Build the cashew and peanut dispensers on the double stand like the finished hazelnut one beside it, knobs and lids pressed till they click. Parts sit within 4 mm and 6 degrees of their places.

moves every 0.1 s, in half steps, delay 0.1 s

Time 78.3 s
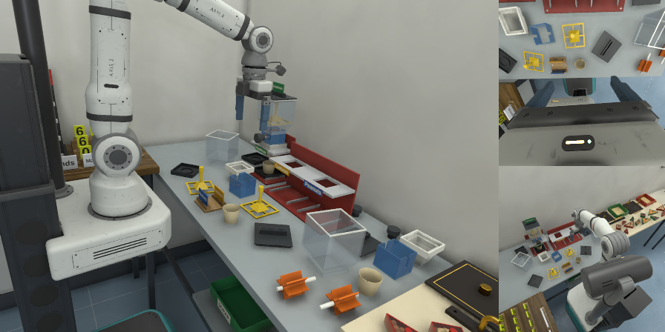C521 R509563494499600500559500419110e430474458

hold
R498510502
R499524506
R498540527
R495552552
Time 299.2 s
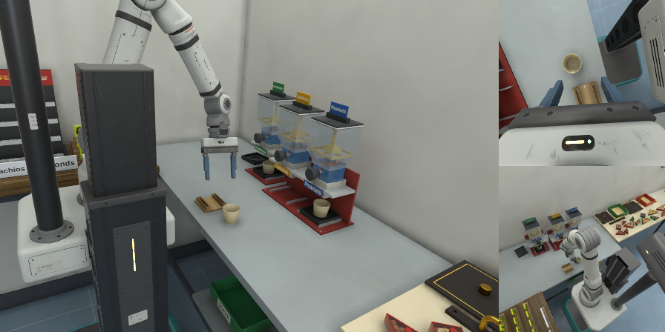C521 R490612497508595469404499472074e438479486

R546548462498520498500
R525538482498508498500
R509528494
R502514502500500498500
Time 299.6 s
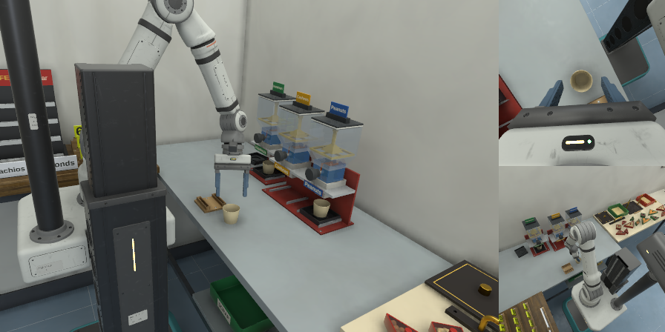C521 R498621490504594466401499486074e454485489

hold
hold
R500510500500500500497
R500524500500500500496
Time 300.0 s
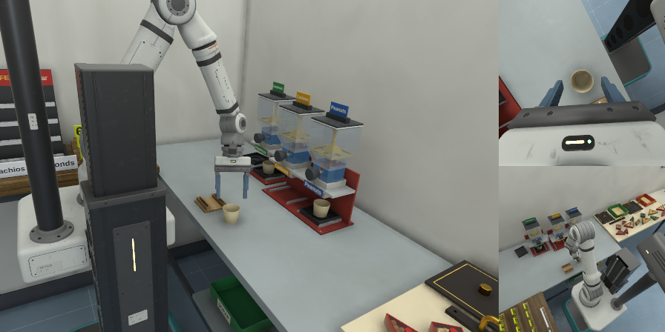C521 R498622490504594466401500486074e455486490

R502540500
R500550500500500500497
R500548500
R500540500500500500497
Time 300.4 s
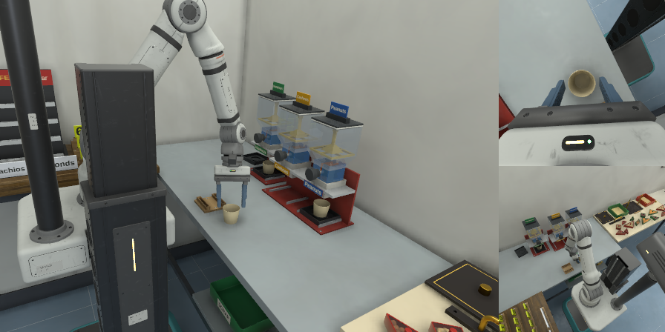C521 R498632490504594466401499486067e462491493

R500528500
R500518500
R500508500
hold
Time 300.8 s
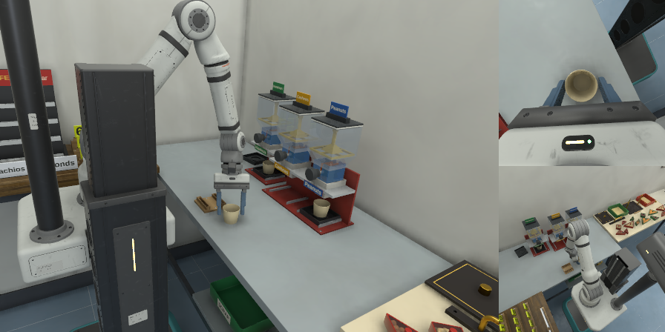C521 R498637490504594466401499486064e467495496

hold
R500500500500500500497
hold
hold
R500498500500500500497
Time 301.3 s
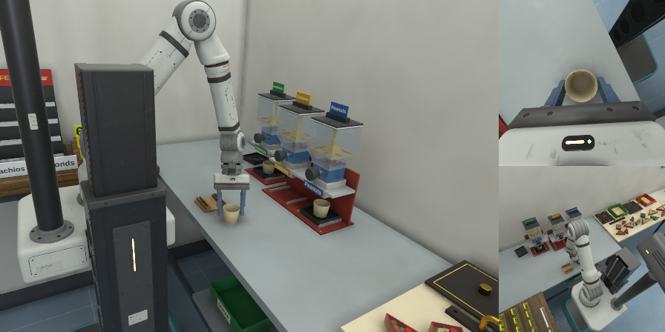C521 R499637490504594466401499486061e467495496

hold
R500500500500500500497
hold
hold
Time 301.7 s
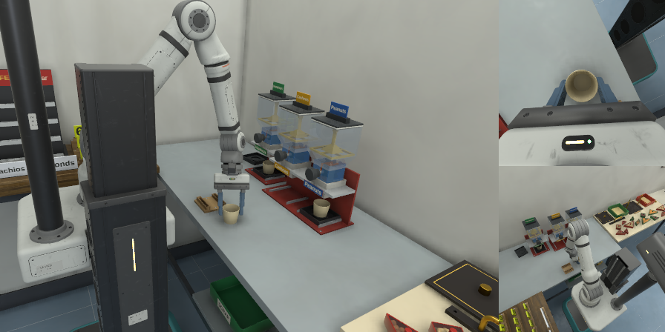C521 R499637490504594466401499486055e467495496

R500500500500500500497
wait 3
R500500500500500500497
R500500500500500500496
R500500500500500500509
R500500500500500500497
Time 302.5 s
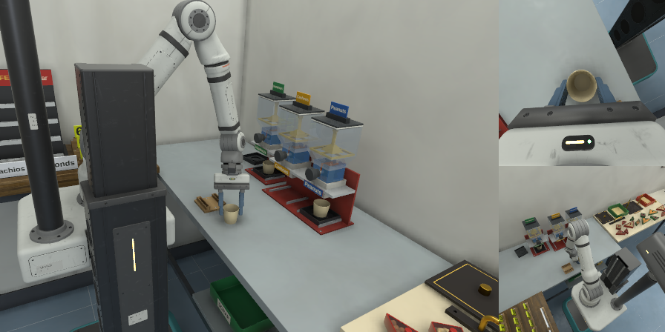C521 R499637490504594466401499486051e467495496

hold
hold
R500500500500500500496
R500500500500500500509
R500500500500500500497
R500500500500500500496
R500500500500500500509
hold
R500500500500500500497
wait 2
R500484502500500500509
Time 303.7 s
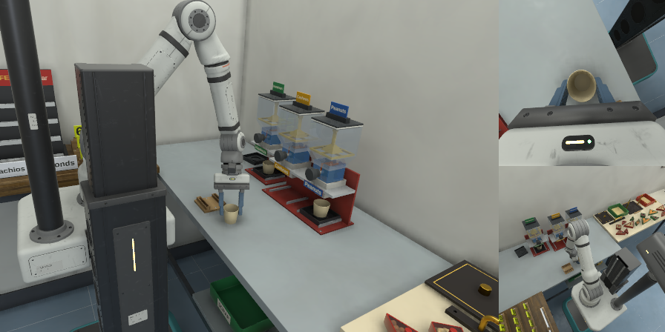C521 R499637490504594466401499486049e467495496

R497466509500498500497
R489452532500492500496
R480446560500486500509
R474450586500474500500
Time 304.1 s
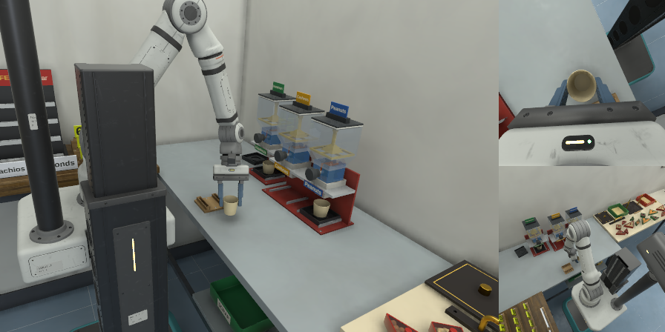C521 R497629495506594466402500482049e461491495

R473456602500462500509
R474464612500452500500
R475470616500446502500
R478472619500444502500
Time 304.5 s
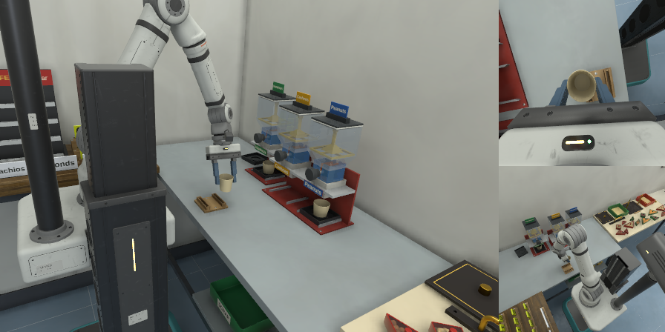C521 R491620517516594469412500453049e448486501

R482474621502444500500
R486478622502444500500
R490480621500444502500
R494480623500444502500
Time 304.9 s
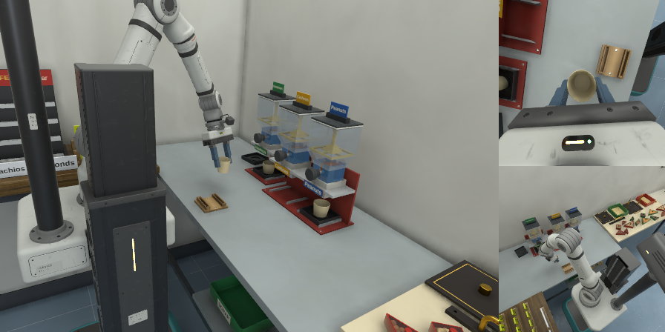C521 R488615543527594478438499421049e440486508

R499482624502444500500
R505482625502444500500
R513482624500444500500
R523484622500444500500
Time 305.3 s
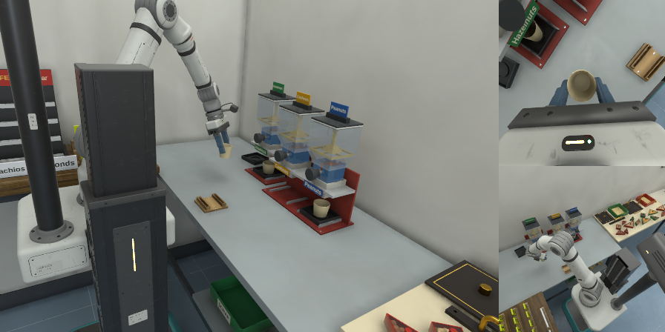C521 R488611570533594491476499403049e438490516

R531484621502442500500
R540486619502442500500
R548490616502444500500
R557496608502446500500
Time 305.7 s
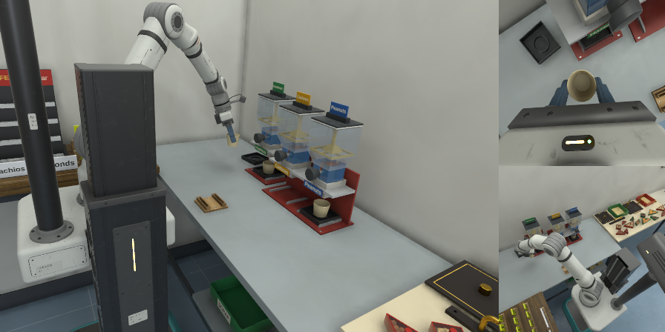C521 R495608597533594506519499402049e441497525

R562500601502448500500
R567508596502452500500
R572522591502458500500
R573542581502468500500
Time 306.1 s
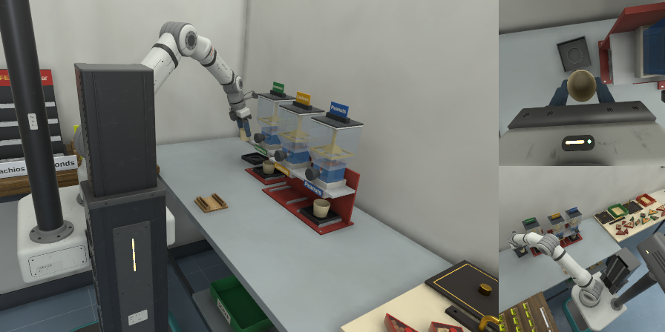C521 R508608619528594518554500416049e450509535

R566560564502480498500
R545568541
R526566520500498500500
R513550506
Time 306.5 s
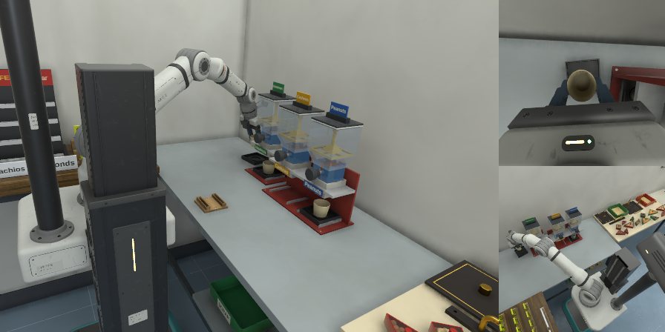C521 R519621631526594522565500424049e459528545

R506532499
R502514498
hold
hold
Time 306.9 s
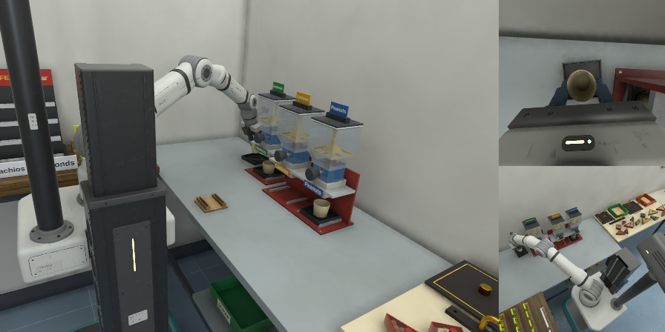C521 R520627632525594522565500424049e461534547

hold
R502514500
R502528500
R502536500
R500534500
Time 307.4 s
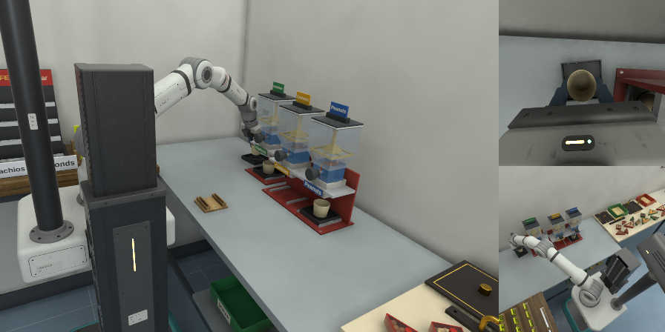C521 R520630632525594522565500424049e461536547

R500528500502500500500
R500520500
R500510498
hold
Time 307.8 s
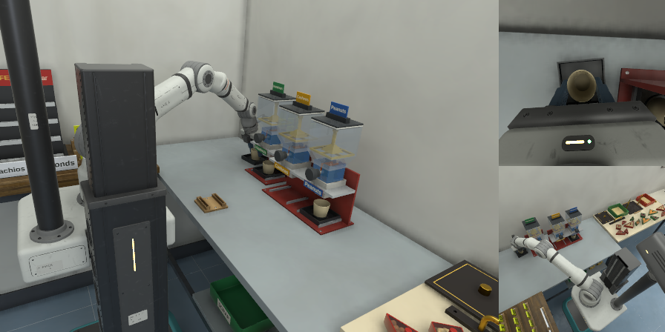C521 R521636632526594522565501424049e462539548

hold
R500500500500500500516
hold
hold
hold
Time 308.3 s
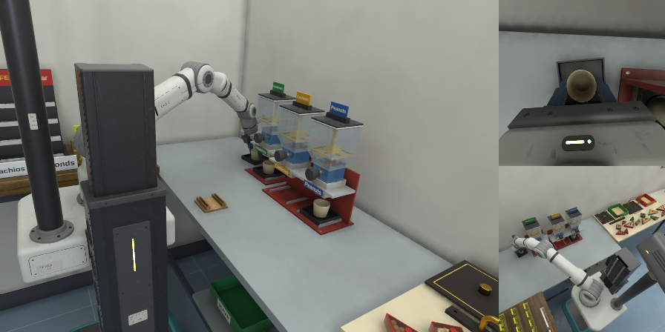C521 R521637632526594522565501424058e462539548

hold
hold
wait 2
R500482500
R500464500
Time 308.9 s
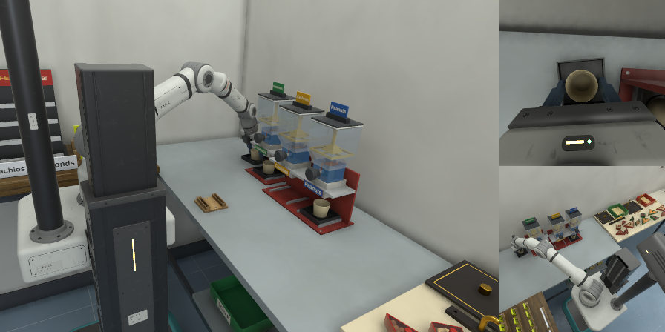C521 R521636632526594522565501424065e462539548

R496452501502500500500
R490450504506498499500
R473460509518492499500
R460470515531486501540
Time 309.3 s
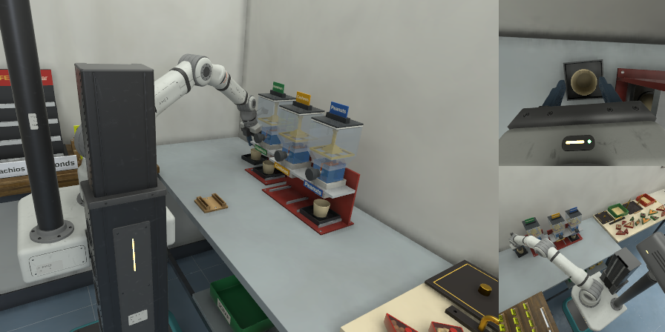C521 R519626633526593526566503425065e461533546

R454480514538486498540
R456484514541490491540
R457488507537498480534
R462490500532506470500
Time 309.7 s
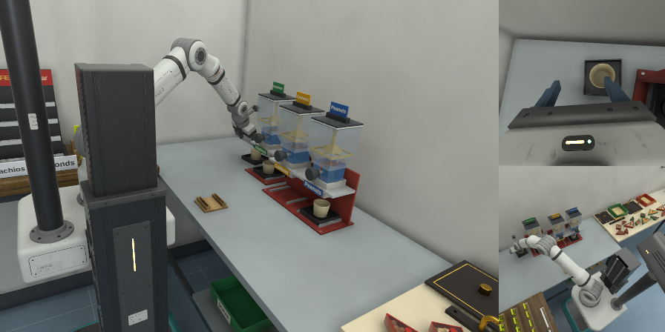C521 R509622635527580553572520434089e456520541

R468492491523510466500
R480496479512514462500
R490504463501516467500
R497512446494514477500
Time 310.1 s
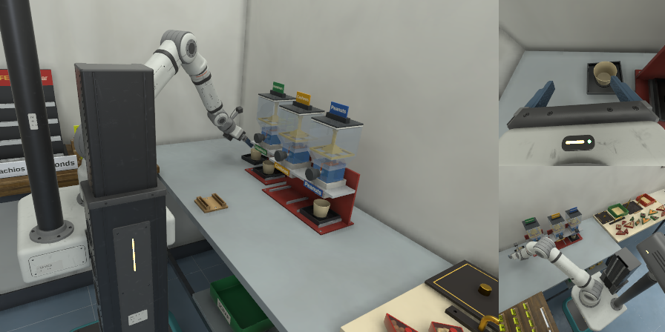C521 R503622632550563560571510431110e448515541

R508520440492512487500
R518530448491510497500
R523532470494508501500
R519524493
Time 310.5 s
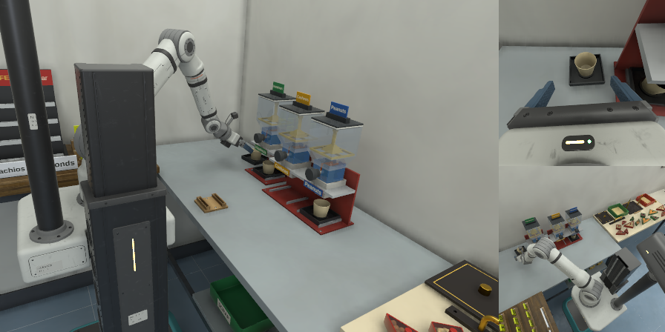C521 R505626620559562552565501424110e447514541

R513514504
hold
hold
hold
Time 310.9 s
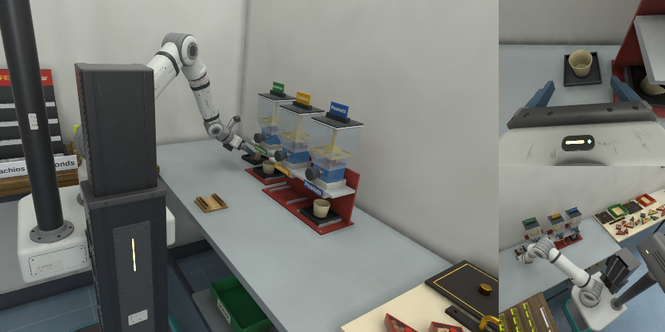C521 R508629620560562551565500424110e449517542

hold
R505508505
R512516512
R521528519
R528534524
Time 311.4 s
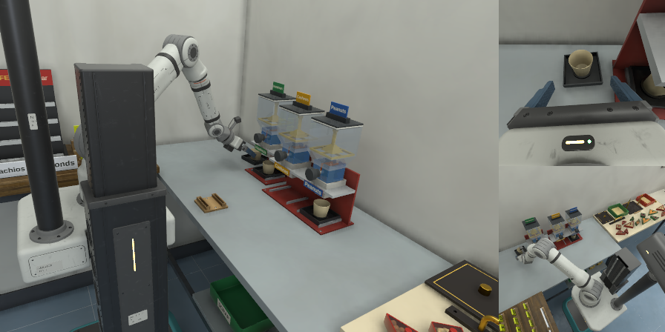C521 R509631622560562551565500424110e450519543

R528534524
R521528519
R514520512
R510512509
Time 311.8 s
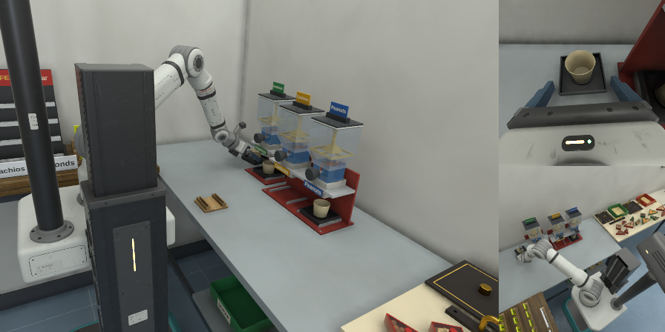C521 R515638626560562551565500424110e454527547

hold
hold
R500498500498500500460
R500500500498500500460
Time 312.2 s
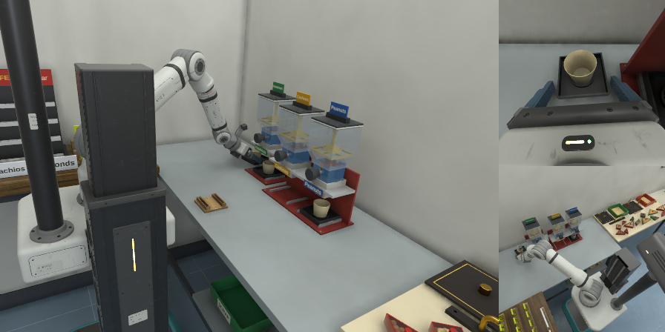C521 R516640628560562551565500424110e454529548

R500500500500500500460
R500500500500500500460
R500500500500500500490
R500498500500500500490
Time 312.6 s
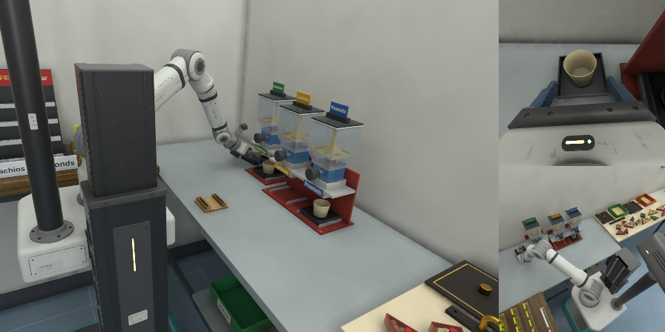C521 R516640628560562550565500424097e454529548

R500498498500500500490
hold
R500500500
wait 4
R500486500
R496474501
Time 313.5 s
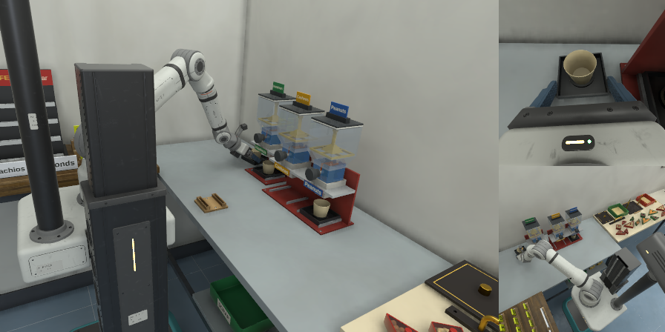C521 R516639628560563550565500424097e454529548

R482464501
R466462502
R441458500
R422462493500502500500
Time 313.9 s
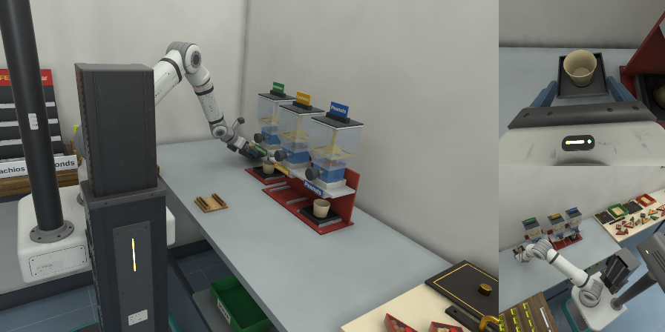C521 R510632628560563550565500424097e451524546

R415466478500506500500
R418474461500508500500
R433480440500510500500
R450488421500510500500
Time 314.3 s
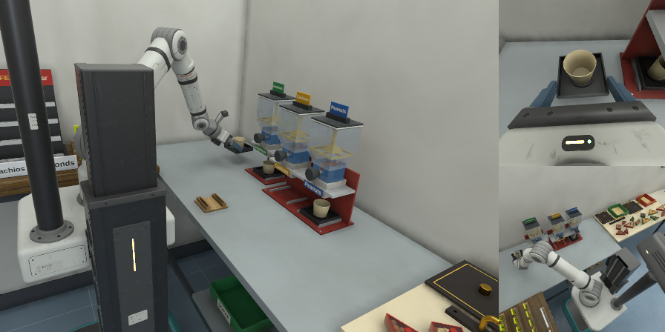C521 R493625621562562548561500421097e440514543

R473494403500510500500
R492500390500510500500
R511504383500508500500
R522506381498508500500
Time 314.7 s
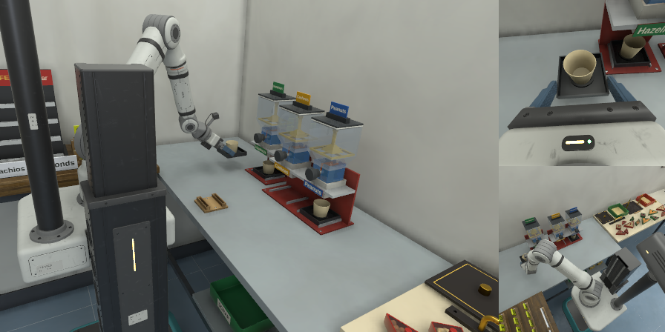C521 R488624600565562544556500417097e436505537

R531508383
R536510386
R538512388
R540512388
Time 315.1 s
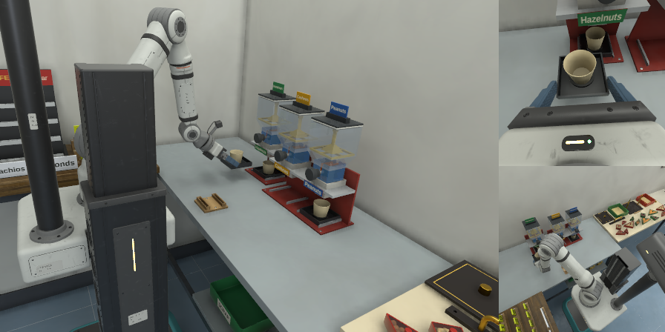C521 R494626575566563541554499416097e442500529

R544512389
R546514391
R549516394
R549516396
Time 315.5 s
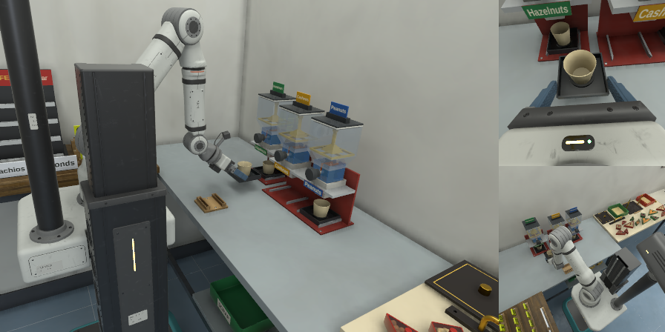C521 R504629551566563541554500416097e455499519

R550516402
R548518411
R544518426
R539516441
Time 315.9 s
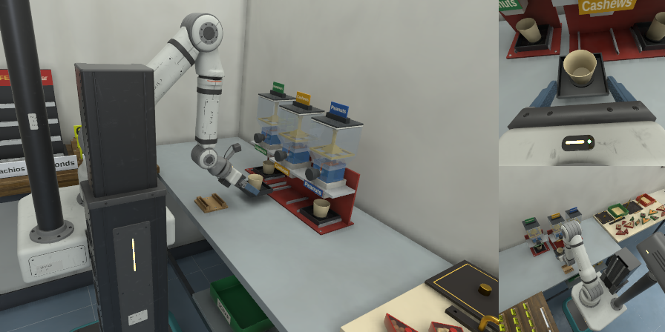C521 R514632531566563541553500415097e471502506

R534518460
R529518477
R521516492
R512510502
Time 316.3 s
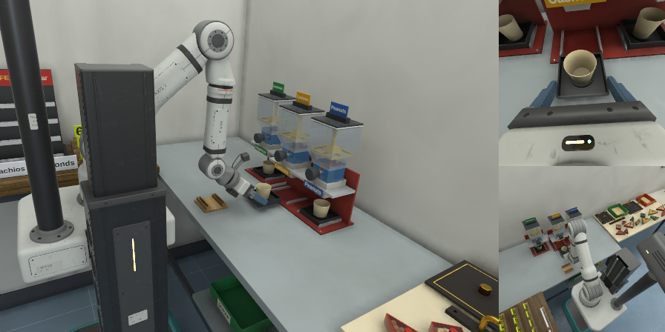C521 R521636523566563541553500415097e480506498

R505506503
R500502502
hold
hold
hold
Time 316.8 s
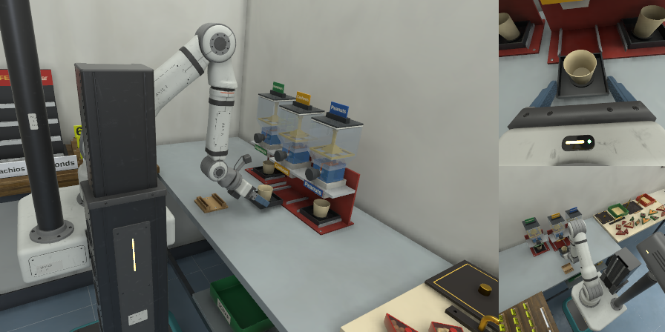C521 R522637523566563541553500415097e481508498

R509498507502500500500
R521498515
R532500523
R541500528
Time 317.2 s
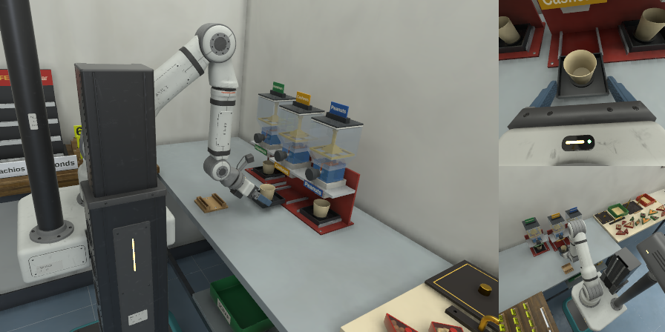C521 R525637526566562542553500415097e481508499

R550500532
R555498535
R557498535
R554498533
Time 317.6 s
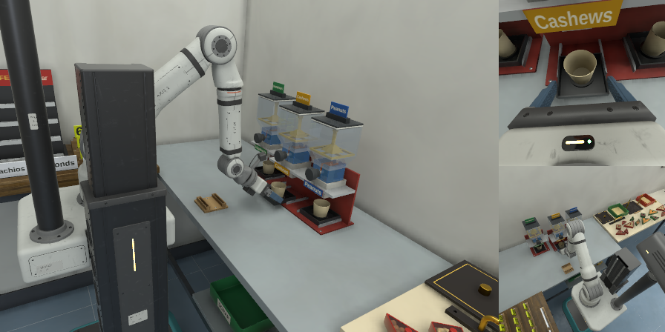C521 R536637533566562542553500415097e482509501

R545500529
R537500524
R525500516
R516502510
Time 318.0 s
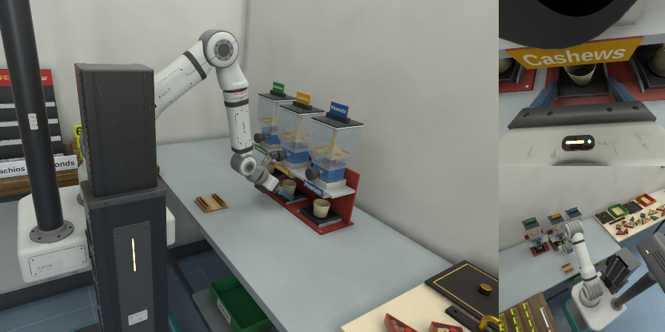C521 R546638539566562542553500415097e483512503

hold
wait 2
R502500502500500500513
hold
hold
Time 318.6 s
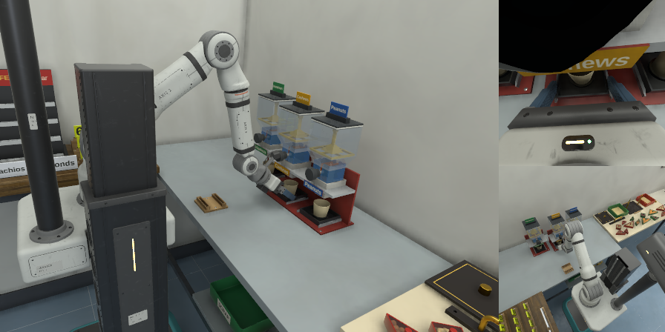C521 R547638539566563542553500415097e484512503

hold
hold
hold
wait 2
R488488492
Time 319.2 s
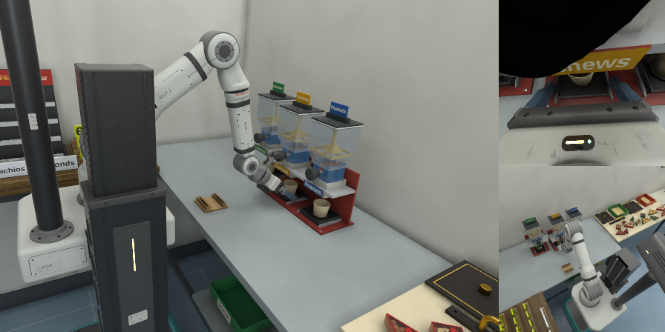C521 R547638540566562542553500415110e484513503

R475476482
R454460469
R440450459498500502500
R433452440498498500500
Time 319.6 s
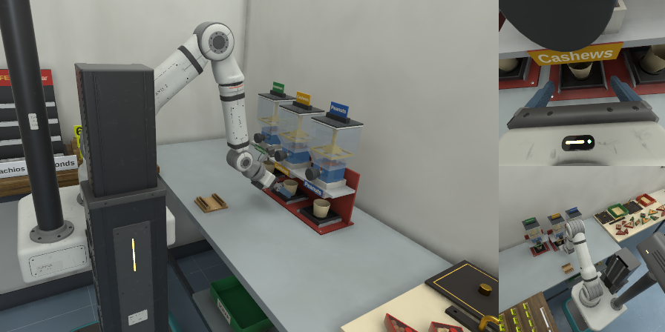C521 R540632535566563542553500415110e480507500

R435462426500496498500
R446474430
R456482443502500500500
R469488461502502500500
